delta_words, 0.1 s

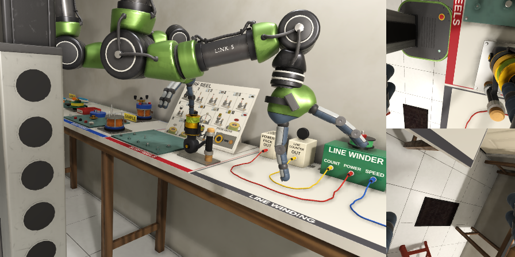R 251 154 537, 52 82 -24, 81 -56 -14, 126, tips 0 -75 146, 12 74 147, -12 74 147. L -41 149 1036, -13 98 -16, 66 21 72, 126, tips 0 72 147, 12 -74 147, -12 -74 147. Base. Camera 338, 1 21 98, 100 -7 0

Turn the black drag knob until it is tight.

R away 1 tipaway 0i500500500m500500500 L left 8 down 1 away 12 ccw 1t500498501i500499500m500500501 B500500500
